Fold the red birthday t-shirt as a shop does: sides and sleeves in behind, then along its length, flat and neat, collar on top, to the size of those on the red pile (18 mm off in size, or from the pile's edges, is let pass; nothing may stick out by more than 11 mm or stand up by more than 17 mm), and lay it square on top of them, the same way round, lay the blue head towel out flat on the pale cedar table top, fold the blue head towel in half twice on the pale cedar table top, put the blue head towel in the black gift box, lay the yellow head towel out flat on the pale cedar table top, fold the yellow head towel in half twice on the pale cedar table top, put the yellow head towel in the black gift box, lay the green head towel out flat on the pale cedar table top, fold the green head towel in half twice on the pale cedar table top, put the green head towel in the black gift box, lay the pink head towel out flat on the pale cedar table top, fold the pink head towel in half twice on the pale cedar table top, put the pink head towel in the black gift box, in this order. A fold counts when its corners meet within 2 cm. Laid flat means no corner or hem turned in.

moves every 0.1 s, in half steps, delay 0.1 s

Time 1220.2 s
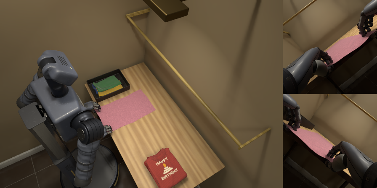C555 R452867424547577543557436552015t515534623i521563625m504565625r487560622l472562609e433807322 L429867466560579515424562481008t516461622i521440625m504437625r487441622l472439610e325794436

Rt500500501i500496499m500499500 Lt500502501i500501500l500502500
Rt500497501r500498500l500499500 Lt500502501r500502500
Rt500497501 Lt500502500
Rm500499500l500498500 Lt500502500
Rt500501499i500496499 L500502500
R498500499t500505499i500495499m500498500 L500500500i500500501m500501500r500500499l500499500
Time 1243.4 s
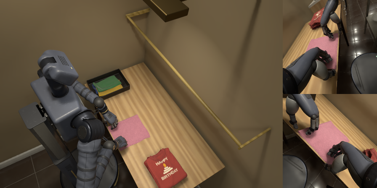C555 R474860392489599505570504571032t515523625i521570626m504571626r487571622l472573609e440790297 L456860429492599494414496551032t515477624i521429625m504430626r487429621l472427609e376802492

R500496496506504487500i500502500 L496496498502474486500
R500498496508504488500t500497500i500503500m500502500r500503500l500503500 L499498497502472486500t500502500i500498500m500498500r500498500l500498500
R500498496508502488500i500502500r500502500 L497498496500472487500
R501498494506502487500t500497500i500502500m500502500r500502500l500503500 L498498495500474487500t500503500i500498500m500497500r500498500l500497500
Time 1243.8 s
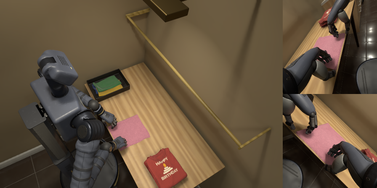C555 R474859392498599510572494570037t515521625i521573626m504573626r487573622l472575609e432788297 L456859428503600494406505532036t515479624i521427625m504427625r487427621l472425609e365805485

R498498495506504487500 L497498496502474486500l500498500
R500500496506504487500t500498500i500502500m500503500r500502500l500502500 L497498496502472486500t500503500i500497500m500498500r500498500l500498500
R500500496506502487500 L497498496502472486500
R501500494506502487500t500498500i500502500m500503500r500503500l500502500 L498500495502474486500t500502500i500498500m500498500r500498500l500498500
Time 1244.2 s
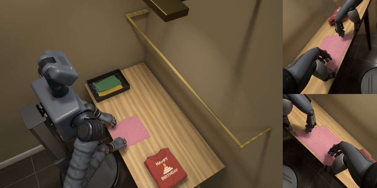C555 R475858391509598515572483567043t515518625i521576626m504576626r487576622l472578609e421785299 L456858428516599497402516510042t515482624i521425625m504424625r487424621l473422609e353808469

R500500496506504487500i500502500 L498500495502474486500e462504434
R500500496506504487500t500497500i500503500m500502500r500503500l501502500 L497500496502474486500t500502500i500498500m500498500r500497500l500498500
R499500497506502487500 L496500498502472486500
R499500497505502489500t500498500m500502500l500502500 L497502496501474487500t500502500i500498500m500498500l500498500
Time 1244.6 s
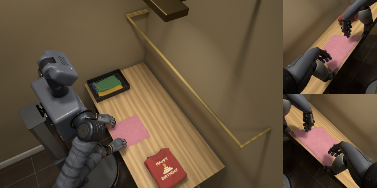C555 R475858390519596519571473565047t515516625i521578626m504578626r487579622l472581609e410784304 L455858427526597502404526492046t515484624i521423625m504422625r487422621l473420609e345808454

R499504497506502492500 L499504497502478490500
R499510497503502493500 L500510500502482492500
R500522500502502496500 L500522500
R499532502 L498534499
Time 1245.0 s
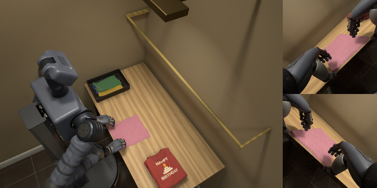C555 R475860389525594522570467563050t514515625i521579626m504580626r487580622l472582609e403783310 L455860427532594507408533478049t515485624i521421625m504421625r487421621l473418610e342807443

R499532502 L500534500
R500528500 L500526500
R501520498 L500518500
R500512500 L500512500
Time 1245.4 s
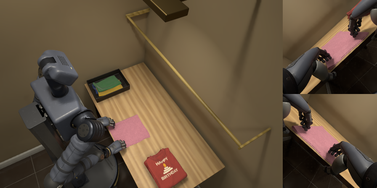C555 R475866389525594522570467563050t514515625i521579626m504580626r487580622l472582609e402786313 L455866427532594507408533478049t515485624i521421625m504421625r487421621l473418610e343807441

R500506500 L500506500
R500504500500500500500m500499500
hold
Ri500501500
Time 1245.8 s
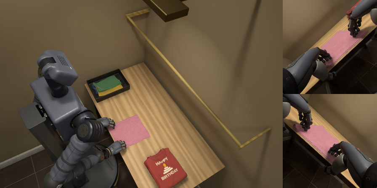C555 R475867389525594522570466563050t514515625i521579626m504580625r487580622l472582609e401786314 L455867427532594507408533478049t515485624i521421625m504420625r487421621l473418610e343807441

hold
L500502500
L500504500
Lm500501501
hold
Rm500499500 L500502500500500500500
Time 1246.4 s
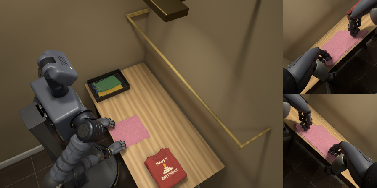C555 R475867389525594523570466563050t514514625i521580626m504580625r487580622l472582609e401786314 L455867427533594507408533478049t515485624i521421625m504421625r487421621l473418610e343807440

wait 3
Lm501501500
hold
hold
R498502499500500500500t501503499i500498499r500495500l500494500 L501504498502500501500t501497500i500501500m500501500r501506500l500506500
R496502498501500498500t501508499i500496500m500498500 L499504497503500499500t501492500i500504500m500502500
